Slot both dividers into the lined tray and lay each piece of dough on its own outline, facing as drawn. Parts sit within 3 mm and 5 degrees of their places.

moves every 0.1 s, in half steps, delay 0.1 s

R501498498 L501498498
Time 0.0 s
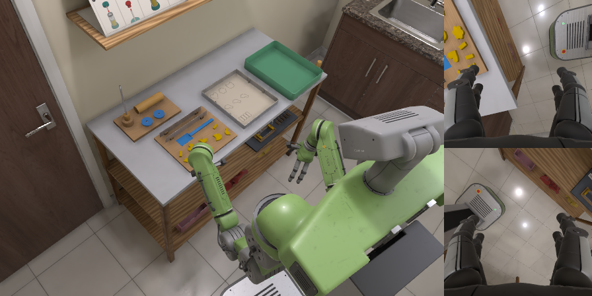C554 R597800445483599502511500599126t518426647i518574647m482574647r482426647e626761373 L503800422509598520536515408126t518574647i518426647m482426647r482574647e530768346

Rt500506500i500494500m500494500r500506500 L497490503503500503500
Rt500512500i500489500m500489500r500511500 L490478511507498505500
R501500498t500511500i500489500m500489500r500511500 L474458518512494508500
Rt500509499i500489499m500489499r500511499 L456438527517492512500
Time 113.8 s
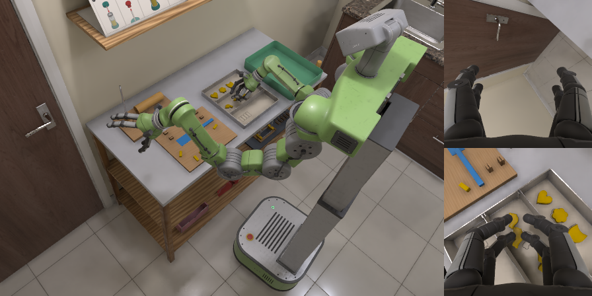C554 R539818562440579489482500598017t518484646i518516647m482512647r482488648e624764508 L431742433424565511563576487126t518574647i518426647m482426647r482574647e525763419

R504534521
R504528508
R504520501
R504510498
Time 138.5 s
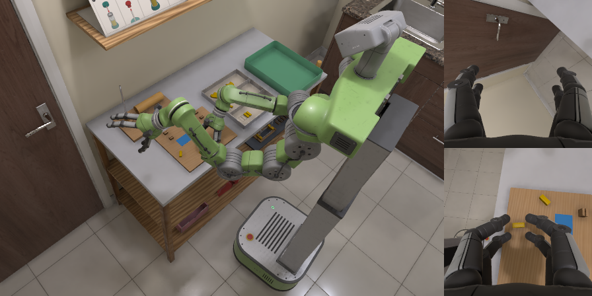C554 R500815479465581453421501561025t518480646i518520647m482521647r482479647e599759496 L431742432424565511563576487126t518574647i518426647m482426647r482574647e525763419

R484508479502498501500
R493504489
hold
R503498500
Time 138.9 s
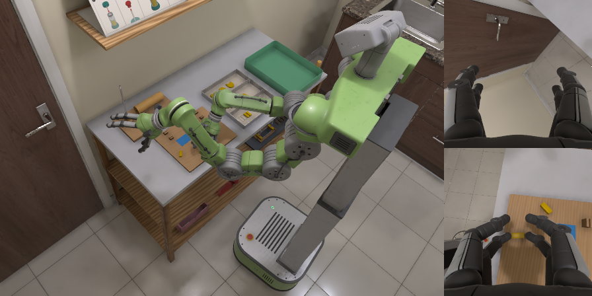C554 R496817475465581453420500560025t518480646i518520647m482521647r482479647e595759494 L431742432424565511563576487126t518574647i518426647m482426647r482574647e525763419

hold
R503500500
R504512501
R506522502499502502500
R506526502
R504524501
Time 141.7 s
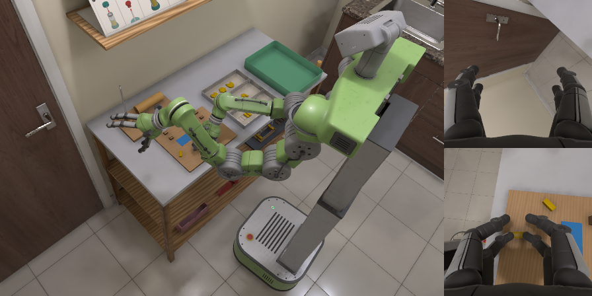C554 R497820475464581453421500561025t518480646i518520647m482516648r482484648e596761494 L431742433424565511563576487126t518574647i518426647m482426647r482574647e525763419

R543456548500504500500
R560472569
R569490579498506499500
R574502583498506499500
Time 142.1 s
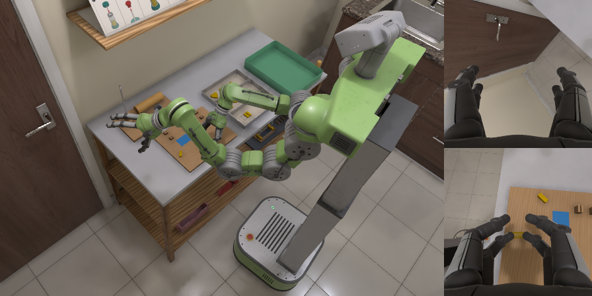C554 R504812484463581454422499562025t518480646i518520647m482516648r482485648e604759496 L431742432424565511563576487126t518574647i518426647m482426647r482574647e525763419

R573506585500506500500
R571506584500504500500
R571506584500504500500
R574506583501506498500
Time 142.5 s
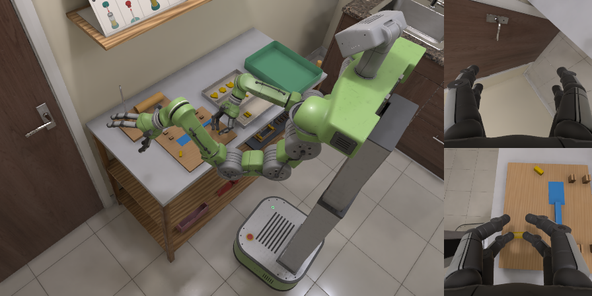C554 R519812501461580455425500566025t518480646i518520647m482516648r482485648e615761499 L431742433424565511563576487126t518574647i518426647m482426647r482574647e525763419

R573506582501506498500
R568506578498504499500
R561504570498504499500
R552504560501504498500
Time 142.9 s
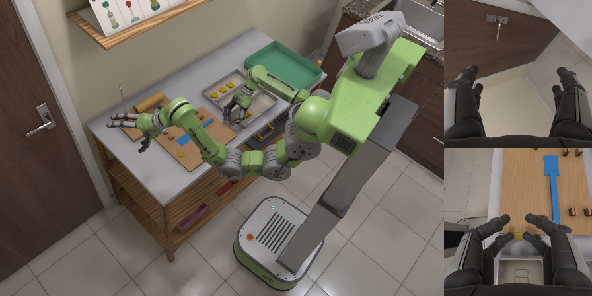C554 R533814518459580456427500568025t518480646i518520647m482516648r482485648e622761501 L431742432424565511563576487126t518574647i518426647m482426647r482574647e525763419

R542504550
R532502536500502500500
R523500526500502500500
R516500513
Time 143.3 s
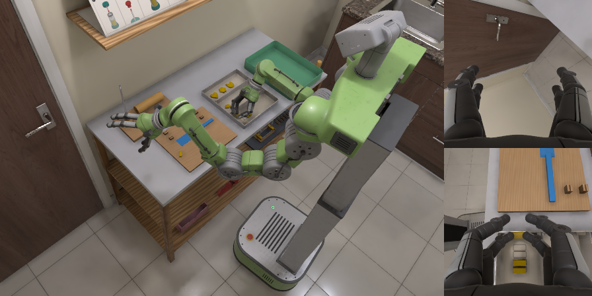C554 R542814528458580457429500570025t518480646i518520647m482516648r482485648e624761502 L431742433424565511563576487126t518574647i518426647m482426647r482574647e525763419

hold
R503500500
hold
R503500503
R511508509
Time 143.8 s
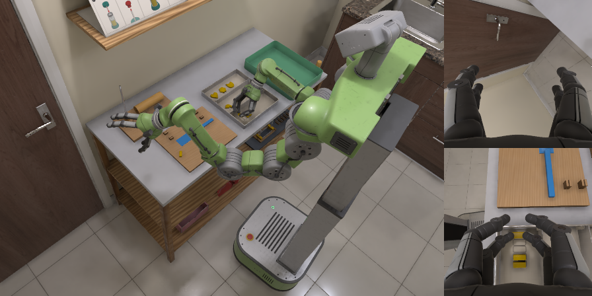C554 R543815530458580458429500570025t518480646i518520647m482516648r482485648e625760503 L431742433424565511563576487126t518574647i518426647m482426647r482574647e525763419

R519516518
R525526526
R529530528
R524534522
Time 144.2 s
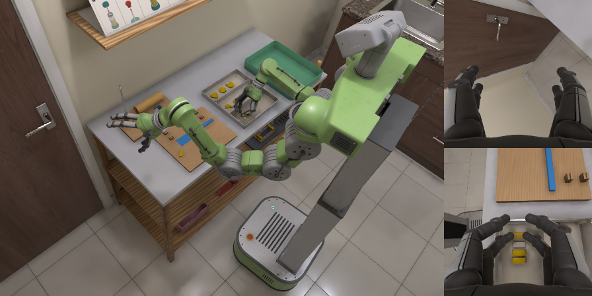C554 R546818533458580458429500570025t518480646i518520647m482516648r482485648e625761504 L431742433424565511563576487126t518574647i518426647m482426647r482574647e525763419

R516532515
R508528506
R503520503
hold
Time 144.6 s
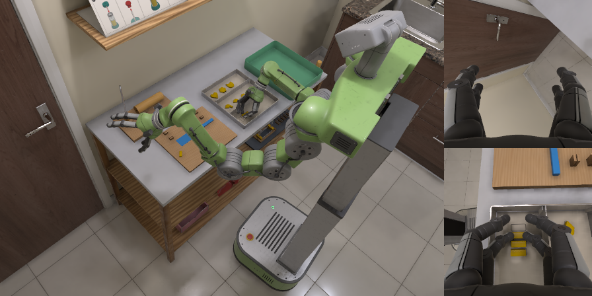C554 R549825537458580457429500570025t518480646i518520647m482516648r482485648e625764505 L431742433424565511563576487126t518574647i518426647m482426647r482574647e525763419

hold
hold
hold
Rm500504500r500496500
Rm500503499r500497499
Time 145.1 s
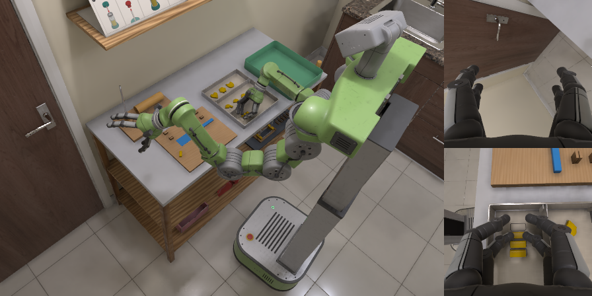C554 R549826537458580458429500570025t518480646i518520647m482516648r482485648e625764505 L431742433424565511563576487126t518574647i518426647m482426647r482574647e525763419

hold
R501500498m500504500r500496500
hold
hold
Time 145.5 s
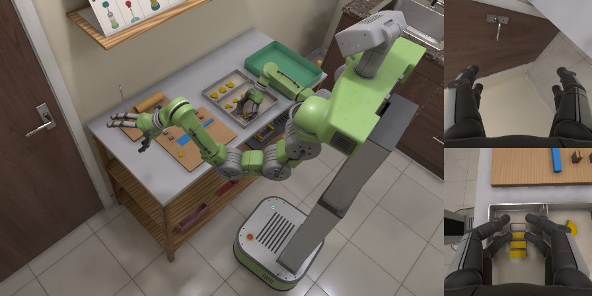C554 R549826537458581458429500570025t518480646i518520647m482519647r482481647e625764505 L431742433424565511563576487126t518574647i518426647m482426647r482574647e525763419

hold
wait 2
R503480500
R501460498500502500500
R487440494500506500500
